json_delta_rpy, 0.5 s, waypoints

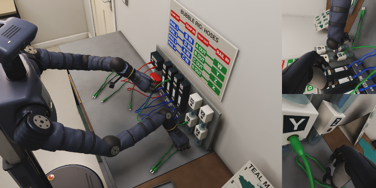R 687 -240 30, 0 -1 -100, 51 -86 0, 5, tips 18 32 105, 18 62 106, 6 43 73, -10 40 65, -21 39 59. L 611 -22 286, 72 15 -68, -21 98 0, 11, tips 15 -28 124, 15 -66 125, 6 -43 74, -10 -40 66, -21 -39 59. Base. Camera 230 -844 1157, 26 66 -71, 93 -36 0

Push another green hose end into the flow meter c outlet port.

{"right": {"position": {"x": 10.9, "y": 8.1, "z": -33.2}, "rotation": {"roll": 0.0, "pitch": 0.0, "yaw": -1.9}, "grip": 0.08, "thumb": {"thumb_x": -1.0, "thumb_y": -1.7, "thumb_z": 0.9}, "index": {"index_x": -1.0, "index_y": 1.7, "index_z": 0.8}, "middle": {"middle_x": 0.0, "middle_y": 0.0, "middle_z": 0.2}, "ring": {"ring_x": 0.0, "ring_y": 0.0, "ring_z": 1.0}, "little": {"little_x": 0.2, "little_y": 0.0, "little_z": 1.1}}, "left": {"position": {"x": 0.3, "y": 0.3, "z": -0.2}, "thumb": {"thumb_x": 0.0, "thumb_y": 0.2, "thumb_z": 0.2}, "index": {"index_x": -0.3, "index_y": -0.2, "index_z": 0.0}, "middle": {"middle_x": 0.0, "middle_y": -0.6, "middle_z": -0.7}, "ring": {"ring_x": 0.0, "ring_y": 0.0, "ring_z": -0.3}, "little": {"little_x": -0.5, "little_y": -0.1, "little_z": -0.8}}, "base": {"forward": -0.1, "left": 0.0, "turn_left": 0.0}}
